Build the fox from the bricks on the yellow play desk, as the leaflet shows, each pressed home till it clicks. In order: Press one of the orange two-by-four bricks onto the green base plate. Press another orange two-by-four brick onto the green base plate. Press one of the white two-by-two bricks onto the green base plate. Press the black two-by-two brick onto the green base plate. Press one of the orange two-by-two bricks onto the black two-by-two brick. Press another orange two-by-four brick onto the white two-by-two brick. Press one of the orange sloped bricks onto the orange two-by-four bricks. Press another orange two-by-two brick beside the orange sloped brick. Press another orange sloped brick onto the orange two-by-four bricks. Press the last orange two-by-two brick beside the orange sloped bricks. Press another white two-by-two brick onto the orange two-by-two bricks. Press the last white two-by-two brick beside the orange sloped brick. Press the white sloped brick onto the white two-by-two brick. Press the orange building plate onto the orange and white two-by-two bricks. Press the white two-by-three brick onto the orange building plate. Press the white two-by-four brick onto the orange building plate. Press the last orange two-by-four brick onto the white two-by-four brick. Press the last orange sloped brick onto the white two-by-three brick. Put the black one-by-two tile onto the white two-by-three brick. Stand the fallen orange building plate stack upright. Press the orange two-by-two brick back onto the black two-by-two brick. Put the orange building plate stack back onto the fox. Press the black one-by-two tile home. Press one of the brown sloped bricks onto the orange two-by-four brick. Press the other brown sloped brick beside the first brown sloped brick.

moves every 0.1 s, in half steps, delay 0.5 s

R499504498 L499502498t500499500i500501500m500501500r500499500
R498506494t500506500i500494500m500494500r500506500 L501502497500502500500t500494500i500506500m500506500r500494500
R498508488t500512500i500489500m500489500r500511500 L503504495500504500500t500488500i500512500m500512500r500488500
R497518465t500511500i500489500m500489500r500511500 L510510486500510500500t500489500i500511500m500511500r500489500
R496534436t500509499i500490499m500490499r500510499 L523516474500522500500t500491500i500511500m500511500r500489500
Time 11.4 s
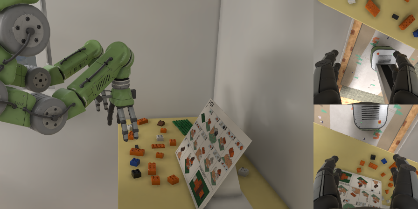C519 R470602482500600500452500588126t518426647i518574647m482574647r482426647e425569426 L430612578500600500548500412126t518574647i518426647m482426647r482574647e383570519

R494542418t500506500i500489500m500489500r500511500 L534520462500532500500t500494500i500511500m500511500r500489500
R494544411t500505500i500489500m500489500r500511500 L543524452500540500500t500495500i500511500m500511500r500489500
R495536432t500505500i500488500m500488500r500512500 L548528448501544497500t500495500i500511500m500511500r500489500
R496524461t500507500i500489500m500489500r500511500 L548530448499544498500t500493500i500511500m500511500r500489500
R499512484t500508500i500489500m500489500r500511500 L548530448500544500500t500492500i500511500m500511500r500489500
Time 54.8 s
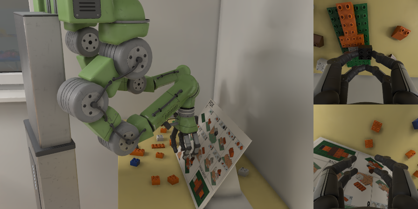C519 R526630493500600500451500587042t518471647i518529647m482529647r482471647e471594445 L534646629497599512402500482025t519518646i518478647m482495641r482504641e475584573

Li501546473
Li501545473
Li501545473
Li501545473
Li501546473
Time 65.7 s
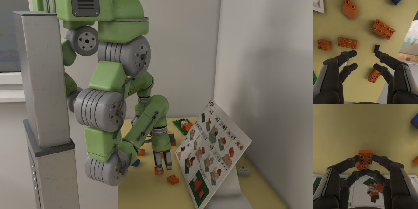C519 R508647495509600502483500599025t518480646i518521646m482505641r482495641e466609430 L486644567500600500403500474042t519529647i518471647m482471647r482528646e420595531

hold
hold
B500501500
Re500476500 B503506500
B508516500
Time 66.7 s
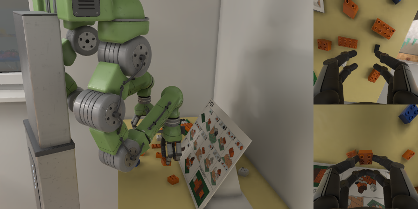C519 R514643503500600500474500597025t518480646i518521646m482505641r482495641e472607444 L486644568499600500403500474042t519529647i518471647m482471647r482528646e419595532

B525557500
B525555500
B523551500
R499504498 B520545501
B516536501
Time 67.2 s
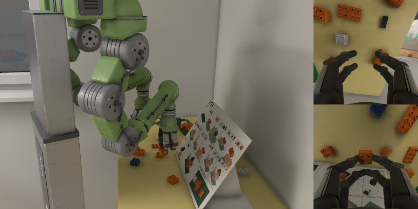C519 R512643528500600500474500596025t518480646i518521646m482505641r482495641e470606468 L484644592500600500403500474042t519529647i518471647m482471647r482528646e417595556

B512526500
B506514500
hold
hold
hold
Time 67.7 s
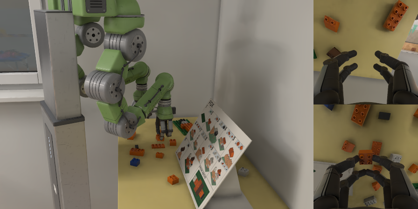C519 R509644560500600500474500596025t518480646i518521646m482505641r482495641e467606499 L481644625500600500403499474042t519529647i518471647m482471647r482528646e414595588

hold
hold
hold
hold
hold
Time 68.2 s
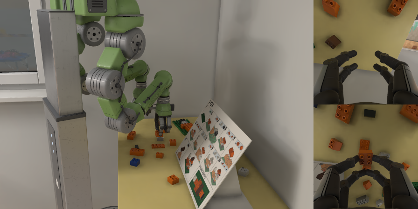C519 R508643567500600500474500596025t518480646i518521646m482505641r482495641e466606507 L480644632500600500403500474042t519529647i518471647m482471647r482528646e413595596

hold
R501504504
R507504516
R520504542501500497500e526488534
R534506567501500496500e540490558
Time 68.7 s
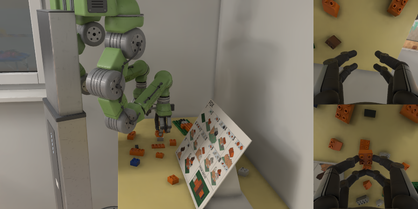C519 R508643567500600500474500596025t518480646i518521646m482505641r482495641e466606507 L480644632499600500403500474042t519529647i518471647m482471647r482528646e414595595

R549506591502500493500e553492579
R559506609502500493500
R561504617504500492500
R562504619504500492500
R561504617504500492500
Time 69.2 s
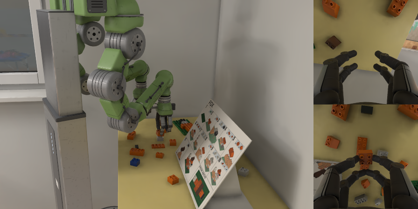C519 R511643572501600500473500596025t518480646i518521646m482505641r482495641e469606511 L480644632499600500403500474042t519529647i518471647m482471647r482528646e413595595

R563502616504500492500
R561504615506500492500
R556506608506500492500
R545510586504500492500
R533514563
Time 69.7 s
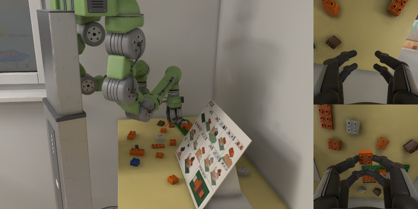C519 R526644601506600501474501596025t518480646i518521646m482505641r482495641e484605536 L480644632499600500403500474042t519529647i518471647m482471647r482528646e413595595

R517514534
R508510512
hold
hold
R499502498502500499500
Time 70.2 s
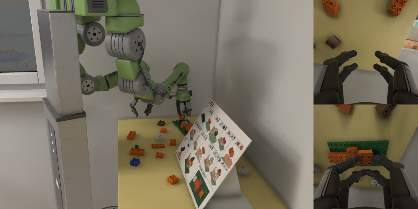C519 R541646630512599502474501596025t518480646i518521646m482505641r482495641e497595561 L480644632499600500403500474042t519529647i518471647m482471647r482528646e413595595

R500502500
hold
hold
hold
hold
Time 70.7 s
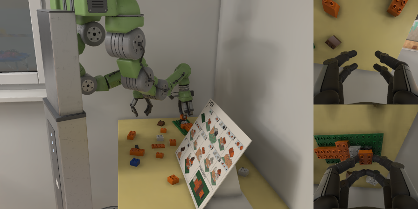C519 R544648635513599503474500596025t518480646i518521646m482505641r482495641e499593565 L480644632500600500403500474042t519529647i518471647m482471647r482528646e413595595

hold
R499500498
hold
hold
hold
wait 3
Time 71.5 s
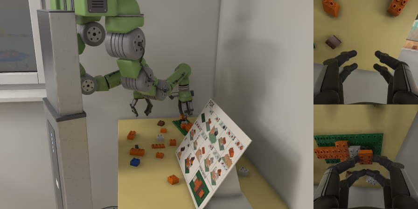C519 R544647635513599504474500596025t518480646i518521646m482505641r482495641e499593565 L480644632500600500403500474042t519529647i518471647m482471647r482528646e413595595

hold
R498504501
R498506501
R498508501
R498508501
R497508499
R499508498
R500508500
R500508500
R499512498
R499516498
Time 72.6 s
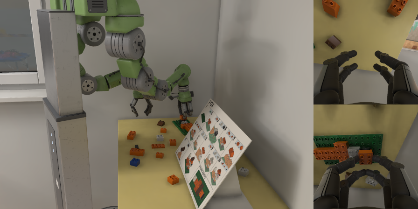C519 R543649635513599504474500596025t518480646i518521646m482505641r482495641e499593565 L480644632500600500403500474042t519529647i518471647m482471647r482528646e413595595

R499518498
R499520498
hold
R499516498
hold
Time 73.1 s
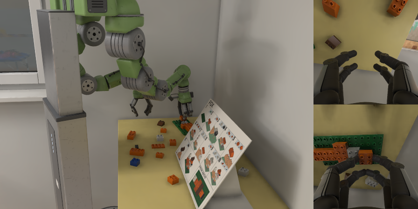C519 R543650635513599504474500596025t518480645i518521646m482505641r482495641e499593565 L480644632500600500403500474042t519529647i518471647m482471647r482528646e413595595

hold
R499514498t500516494i500476491m500487493r500513493
R499512498t500499500i500499500m500499500r500501500
R499510498i500501500m500501500r500499500
R499506496499500498500t500499500i500501500m500501500r500499500
R499500498t500499500i500501500m500501500r500499500
R499498498t500498500i500501500m500502500r500498500
Rt500492500i500507500m500514502r500486502
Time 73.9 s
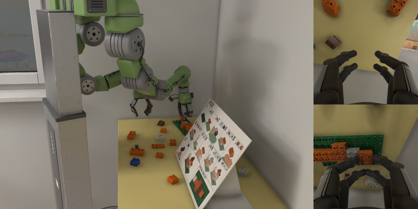C519 R543651635513599504474500596025t518480645i518521646m482505641r482495641e499593565 L480644632500600500403500474042t519529647i518471647m482471647r482528646e413595595

Rt500492501i500508501m500517504r500483504
R499498498t500496501i500505500m500516504r500484504
R499492498i500501500m500510502r500490502
R495480491500502500500t500501500i500499500m500506501r500494501
R487472481
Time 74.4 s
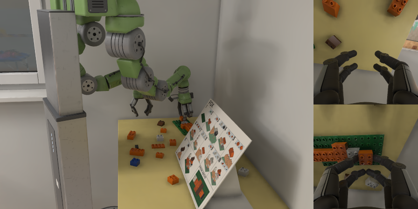C519 R543651635513599503474500596031t518477646i518524646m482508642r482492642e499593565 L480644632499600500403500474042t519529647i518471647m482471647r482528646e413595595

R470474459499506503500
R452482438499510503500
R440494419499512503500
R432504407497514505500
R429508403497516505500
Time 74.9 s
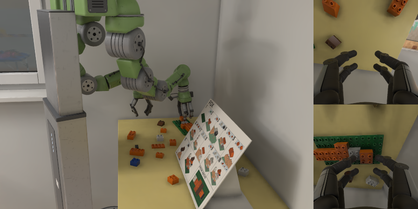C519 R543648634513599503474500597043t518470647i518530646m482527646r482473646e498594564 L480644632499600500403500474042t519529647i518471647m482471647r482528646e413595595

R429510403497516505500
R428510401497516505500
R428510401497516505500
R428510401498516507500
R428512401498516507500
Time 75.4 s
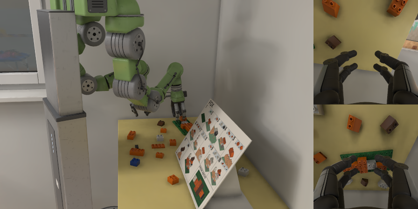C519 R530643617512599502483500599043t518471646i518529647m482528646r482472646e489603549 L480644632500600500403500474042t519529647i518471647m482471647r482528646e413595595

R428512401497516505500e456484403 Le501494502
R428512401497516505500
R426512402497514505500
R428512401497514505500
R430514403498516507500
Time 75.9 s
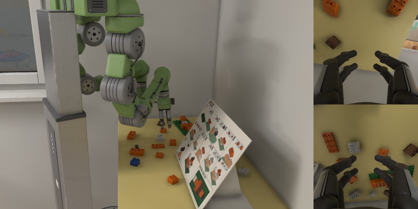C519 R510644590508600501498499600042t518471646i518529647m482528646r482472646e475609523 L480644632499600500403499474042t519529647i518471647m482471647r482528646e413595595

R433516410498514507500
R447520427499510504500
R462522449499508503500
R478520471
R490514489
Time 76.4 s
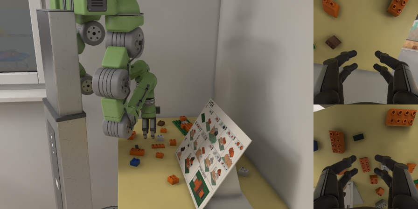C519 R491645564504600500512500599042t518471646i518529647m482528646r482472646e464607494 L480644632500600500403500474042t519529647i518471647m482471647r482528646e414595596

R497510497
hold
hold
hold
hold
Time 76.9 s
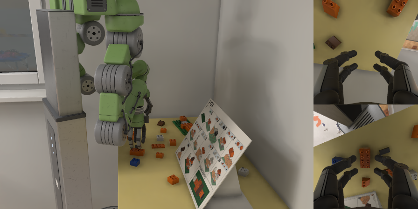C519 R479649547501600499521500598042t518471646i518529647m482528646r482472646e462603474 L480644632500600500403500474042t519529647i518471647m482471647r482528646e414595596

hold
hold
R497506499
R497508499
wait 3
R500508500500502500500
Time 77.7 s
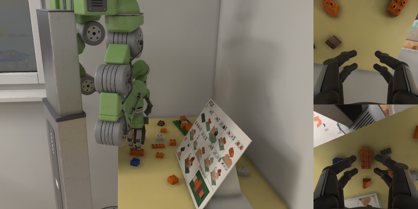C519 R479650546500600499521501598042t518471646i518529647m482528646r482472646e462603473 L480644632500600500403500474042t519529647i518471647m482471647r482528646e414595596

R498514501
R497520499502500499500
R499524498502500499500
R499524498
R497524499t500502500i500497500m500498500r500502500
R498520501t500508500i500492500m500492500r500508500
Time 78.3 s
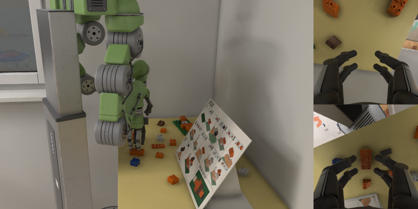C519 R479650547500600499521501598042t518471646i518529647m482528646r482472646e462603473 L480644632500600500403500474042t519529647i518471647m482471647r482528646e414595596

R500516500t500512500i500488500m500489500r500511500
Rt500503500i500498500m500499500r500501500
Rt500508497i500486495m500487496r500513496
Rt500520491i500470486m500471487r500529487
Rt500530485i500458476m500458477r500542477
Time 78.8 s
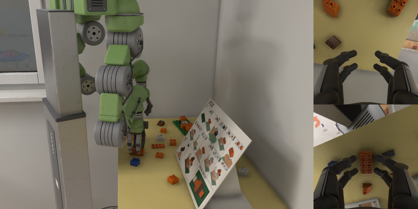C519 R479655546500600500522500598042t518471646i518529647m482528646r482472646e462604472 L480644632500600500403500474042t519529647i518471647m482471647r482528646e414595596

Rm500460477
Rr500540477
Rt500528486
hold
hold
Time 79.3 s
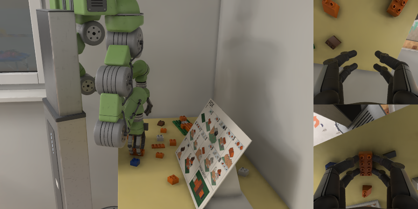C519 R479657547500600500521500598026t518479646i518521646m482521646r482479646e462604472 L480644632500600500403500474042t519529647i518471647m482471647r482528646e413595596

R498500501
R500494500
R504480505500496500500
R511466513500490500500
R528464533500474500500
R548472556500456500500
R563482576500440500500
R573490588500430500500
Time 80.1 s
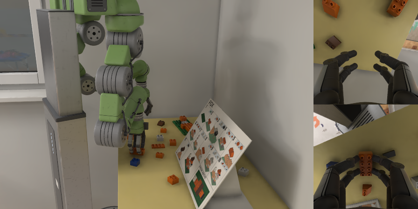C519 R479655547500600500521500598025t518480645i518521646m482520645r482480646e462604472 L480644632500600500403500474042t519529647i518471647m482471647r482528646e414595596

R579494594499424498500
R581494594501424497500
R581494594501424497500
R581494594502424499500
R581494594502422499500
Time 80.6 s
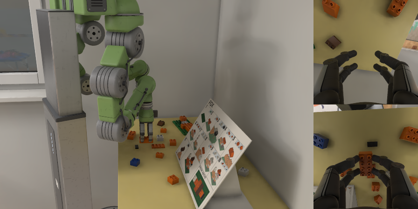C519 R490647561500600500483500599025t518480645i518521646m482520645r482480646e461607489 L480644632500600500403500474042t519529647i518471647m482471647r482528646e413595596

R581494594501422497500
R579494594501424497500
R579494594504424499500
R577498593504426499500
R570500587503430497500
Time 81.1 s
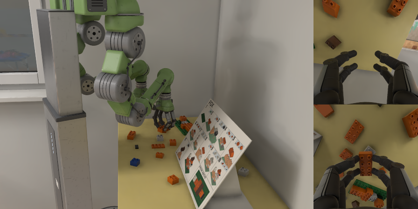C519 R513644587499600500423500564025t518480645i518521646m482520645r482480646e474605520 L480644632500600500403500474042t519529647i518471647m482471647r482528646e413595596

R556506570503444497500
R539512548503460497500
R521512527504478499500
R506510511504490499500
R499508503
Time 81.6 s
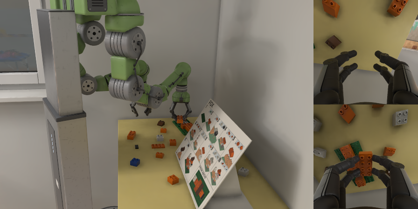C519 R535642613499600499400499499025t518480645i518521646m482520645r482480646e492596547 L480644632499600500403500474042t519529647i518471647m482471647r482528646e413595595

hold
hold
hold
hold
hold
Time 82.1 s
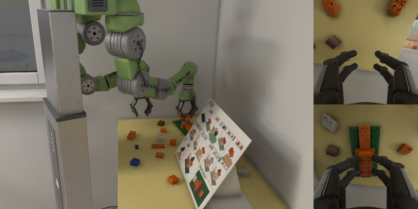C519 R542644622500600501404500473025t518480645i518521646m482520645r482480646e500590558 L480644632500600500403500474042t519529647i518471647m482471647r482528646e413595595

hold
hold
hold
R499500498
hold
R502500499
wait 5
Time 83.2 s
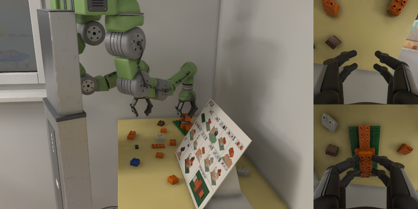C519 R542644622500600501404500473025t518480645i518521646m482520645r482480645e500590557 L480644632499600500403500474042t519529647i518471647m482471647r482528646e413595595

hold
R499504498497500499500
R499510498
R500514500
R500518500
R499520498
R499518498
R500514500
R501510502
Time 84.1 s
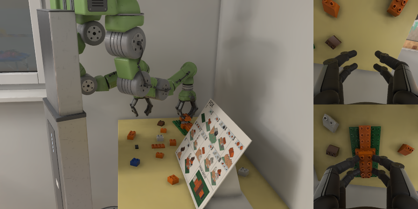C519 R542644622501600500404501473025t518480645i518521646m482520645r482480645e500590558 L480644632500600500403500474042t519529647i518471647m482471647r482528646e413595595

R501508502
R498508501
R499508498
R499512498
R499518498
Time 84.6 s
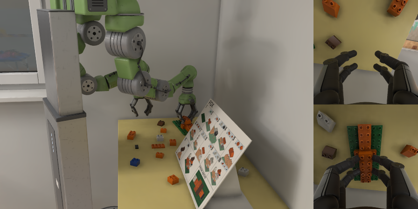C519 R542649622500600500404500473025t518480645i518521646m482520645r482480646e500591558 L480644632500600500403500474042t519529647i518471647m482471647r482528646e413595595

R499522498
R499526498
R499530498
R499534498
hold
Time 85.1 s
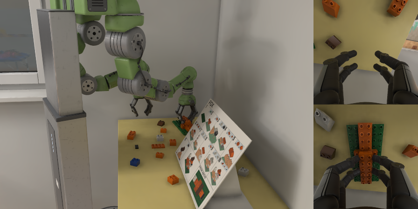C519 R542650623501600500404501473025t518480645i518521646m482521645r482480645e500592558 L480644632500600500403500474042t519529647i518471647m482471647r482528646e413595595

R499528496
hold
hold
R499526496t500515495i500478492m500478492r500522492
R499522496t500499500i500499500m500499500r500501500
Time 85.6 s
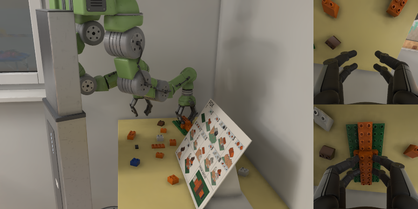C519 R543651623501600501404501473025t519480645i518521645m482521645r482480645e500592558 L480644632500600500403500474042t519529647i518471647m482471647r482528646e413595595

R499516496i500501500m500501500r500499500
R499510496t500499500r500499500
R499502498t500499500i500501500m500501500r500499500
R499498498t500498500i500502500m500501500r500498500
Rt500496500i500503500m500503500r500497500
hold
R497498499i500503500m500503500r500497500
R499492498500502500500t500498501i500502501m500502501r500497501
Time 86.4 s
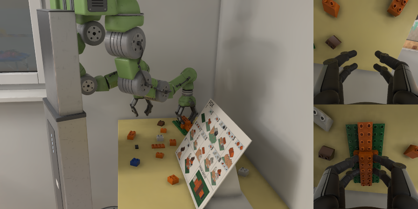C519 R543652623500600500404500473029t519478645i518523645m482523645r482478646e500592558 L480644632499600500403500474042t519529647i518471647m482471647r482528646e413595596

R501480496500508500500t500498501i500502501m500502501r500497501
R501470489500516500500m500502501
R501474477503536501500t500499500i500501500
R501482464503556501500t500499500
R502494453503570501500
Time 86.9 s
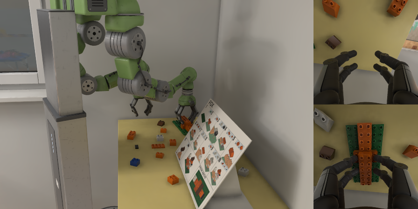C519 R542650622500600500404500473037t519474646i518527646m482527646r482474646e500592558 L480644632500600500403500474042t519529647i518471647m482471647r482528646e413595595

R504502448504580499500
R504506446504586499500
R502506447502586499500
R502508447502586499500
R502508447503586497500
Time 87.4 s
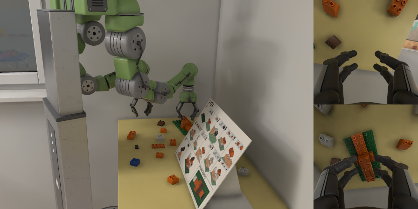C519 R543644616500600502400500506041t519471646i518529646m482528647r482472647e499593554 L480644632500600500403500474042t519529647i518471647m482471647r482528646e413595595

R502508447501586497500
R502506447501586497500
R502506447501586496500
R502508447499586496500
R502508449499586496500
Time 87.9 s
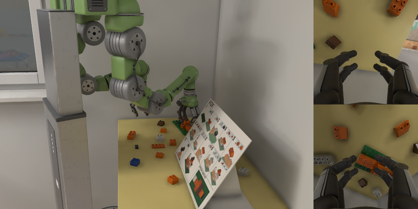C519 R544645602504600504436500577042t519471646i518529646m482529647r482472647e494601543 L480644632500600500403500474042t519529647i518471647m482471647r482528646e413595595

R502508449499584496500
R502508449499584496500
R502512453497578497500
R503516463497562497500
R502520474497544499500
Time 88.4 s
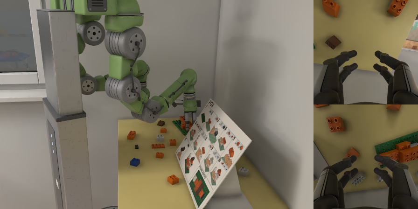C519 R545646587509600500512499599042t519471646i518529646m482529647r482472647e489606534 L480644632499600500403500474042t519529647i518471647m482471647r482528646e413595595

R499518485497524499500
R500512494499510498500
hold
hold
hold
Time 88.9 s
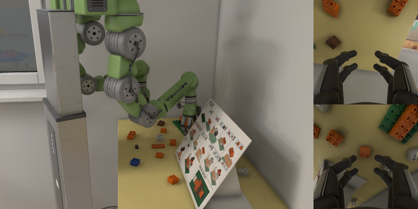C519 R546648575509599492573499569042t519471646i518529646m482529647r482472647e486609529 L480644632499600500403500474042t519529647i518471647m482471647r482528646e413595595

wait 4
R498506501
hold
hold
hold
R498508501
R499514503499500503500
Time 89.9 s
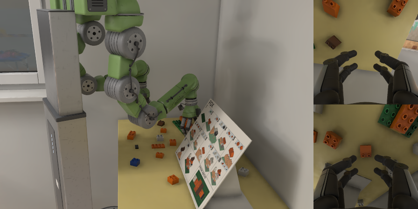C519 R546649574509599490578499563042t519471646i518529646m482529647r482472647e486610529 L480644632499600500403500474042t519529647i518471647m482471647r482528646e413595595

R497520503
R497524503498500501500
R499524503
R500524500t500502500i500498500m500497500r500503500
R499520498t500508500i500492500m500491500r500508500
R499516498t500511500i500489500m500488500r500512500
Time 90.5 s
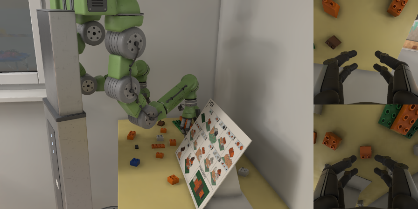C519 R545651574509599490578500563042t519471646i518529646m482529647r482472647e486610529 L480644632499600500403500474042t519529647i518471647m482471647r482528646e413595595

Rt500503500i500498500m500498500r500502500
Rt500508497i500487496m500487495r500513495
Rt500520491i500471487m500473486r500527487
Rt500530485i500458476m500461476r500539477
Rm500473483r500527483
